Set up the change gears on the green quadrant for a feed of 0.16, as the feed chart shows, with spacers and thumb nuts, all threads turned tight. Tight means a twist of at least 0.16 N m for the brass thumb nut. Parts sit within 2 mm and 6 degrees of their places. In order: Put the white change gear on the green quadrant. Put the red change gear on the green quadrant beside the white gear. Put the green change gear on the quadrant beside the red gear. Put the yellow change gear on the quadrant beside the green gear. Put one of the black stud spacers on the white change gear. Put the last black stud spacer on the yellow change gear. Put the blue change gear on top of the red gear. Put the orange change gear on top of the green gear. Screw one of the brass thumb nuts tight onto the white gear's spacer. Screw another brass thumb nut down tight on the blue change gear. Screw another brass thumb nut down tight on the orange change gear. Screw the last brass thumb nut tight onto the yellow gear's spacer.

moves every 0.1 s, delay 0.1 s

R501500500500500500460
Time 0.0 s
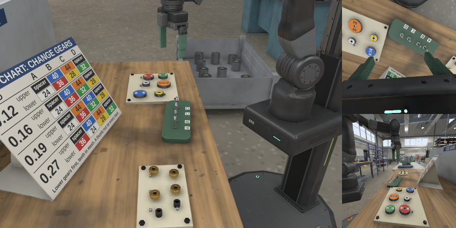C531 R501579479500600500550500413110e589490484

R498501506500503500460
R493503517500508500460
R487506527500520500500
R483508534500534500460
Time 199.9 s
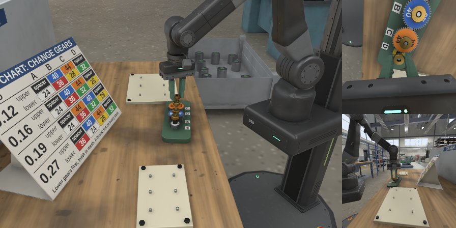C531 R506620477500600500402500482024e572496479

R501501500500559500500
R501501500500559500500
R501501500500559500500
R501501500500555500510
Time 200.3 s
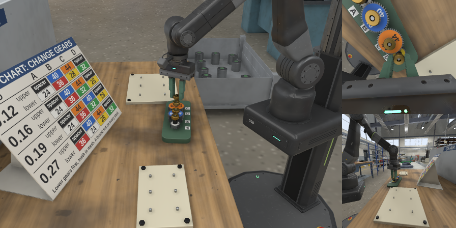C531 R506620477500600500424500565024e572496479

R501501500500535500505
R501501500500513500500
hold
hold
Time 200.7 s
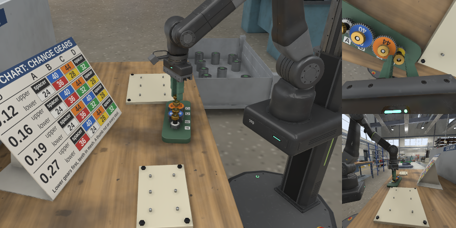C531 R506620477500600500447500585034e572496479

hold
R501499500500496500500
R501497500500477500500
R501495500500456500500
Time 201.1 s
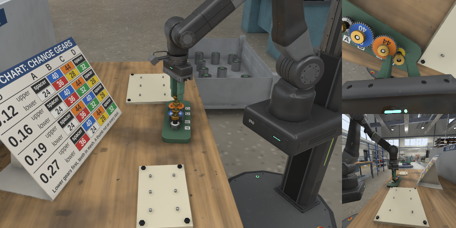C531 R506620477500600500435500576029e572496479

R501494500500446500500
R500495500500445500500
R500497500500445500500
R501498500500444500500
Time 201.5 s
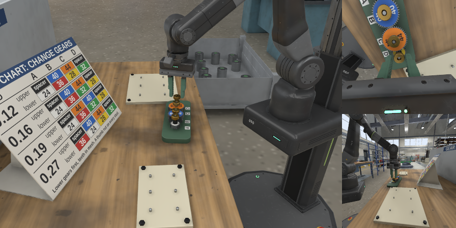C531 R506618477500600500400500504029e573495479

R501499500500444500500
R501500500500445500500
R501500500500445500500
R501499500500445500500
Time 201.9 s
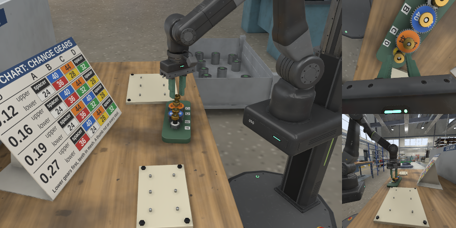C531 R506618477500600500431500427029e573495479

R501499500500445500500
R501500500500444500500
R500500500500444500500
R500499500500445500500
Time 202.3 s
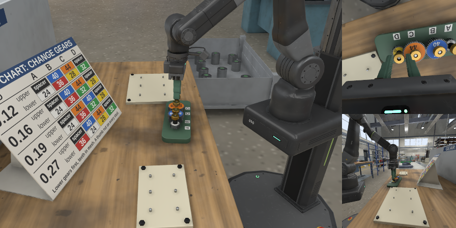C531 R506618477500600500509500400029e573495479

R501499500500445500500
R501499500500445500500
R501500500500445500500
R501500500500444500500
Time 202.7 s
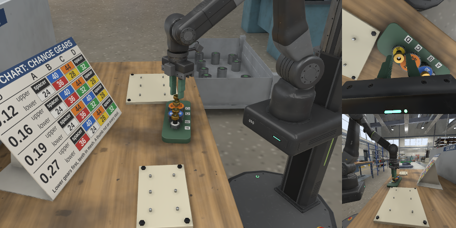C531 R506618477500600500580500440029e573495479

R501500500501444500500
R501501500501445500500
R501502500500445500500
R501503500500445500500
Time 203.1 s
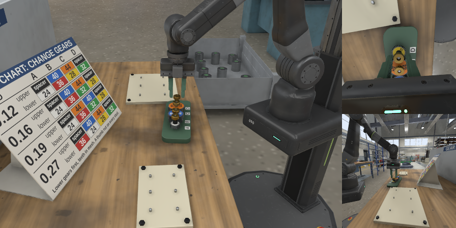C531 R506618477500600500599500510029e573495479

R501504500500445500500
R500503500500448500487
R500501500500468500500
R501500500500489500500
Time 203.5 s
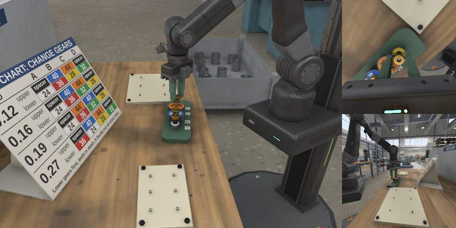C531 R506620477500600500562499579029e572496479

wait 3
R501500500500500500491
hold
hold
R501500500500524500500
R501500500500547500500
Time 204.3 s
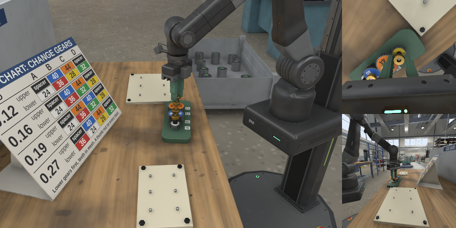C531 R506620477500600500564499577024e572496479

R501500500500555501500
R501500500500555501500
R501500500500555500500
R501500500500556500500
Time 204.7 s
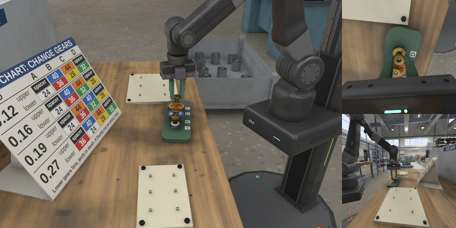C531 R506620477500600500600500504024e572496479

R501500500500556500500
R501500500500555500500
R501500500500555501500
R501500500500555501500
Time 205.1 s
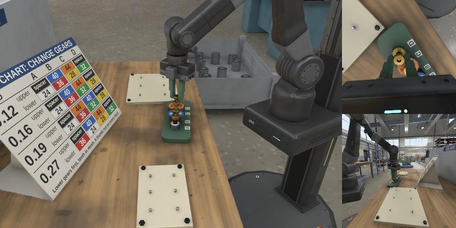C531 R506620477500600500569500428024e572496479

R501500500500556500500
R501500500500556500500
R501500500500555500500
R501500500500555500500
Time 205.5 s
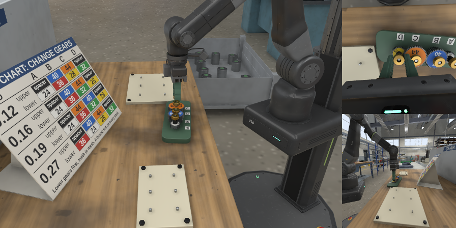C531 R506620477500600500492500400024e571496479

R501500500500555500500
R501500500500555500500
R501500500500556500500
R501500500500556500500
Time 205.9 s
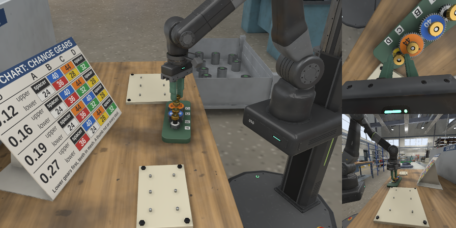C531 R506620477500600500420500440024e571496479

R501500500500555500500
R501500500500555500500
R501500500500556500500
R501500500500556500500
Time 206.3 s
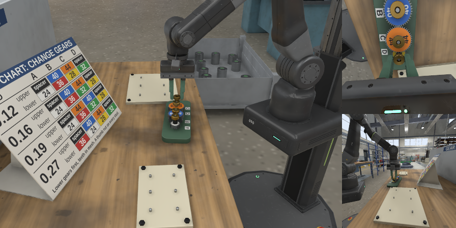C531 R506620477500600500400500509024e571496479

R501500500500555500500
R501500500500551500510
R501500500500532500506
R501500500500511500500
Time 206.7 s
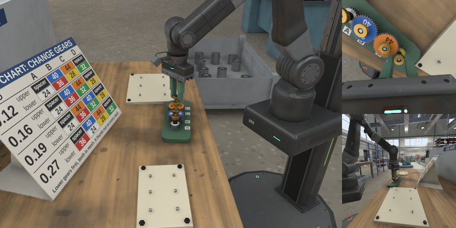C531 R506620477500600500444500583024e572496479

hold
hold
hold
R501499500500496500500
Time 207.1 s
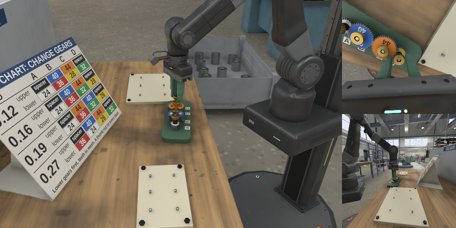C531 R506620477500600500447500585030e571496479

R501497500500477500500
R501495500500456500500
R500494500500446500500
R500494500500445500500
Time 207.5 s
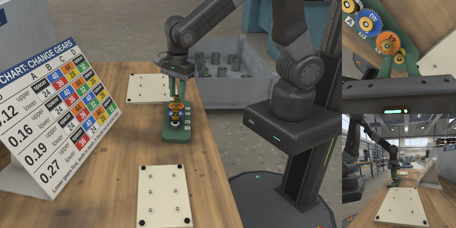C531 R506619477500600500410500544030e572496479

R501496500500445500500
R501498500500444500500
R501499500500444500500
R501500500500445500500
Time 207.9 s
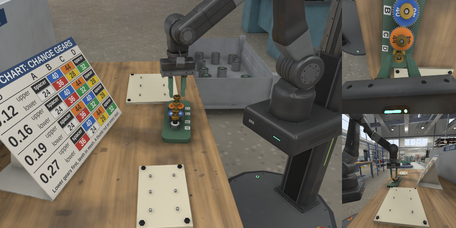C531 R506618477500600500408500462030e573495479

R501500500500445500500
R501500500500445500500
R501499500500445500500
R501499500500445500500
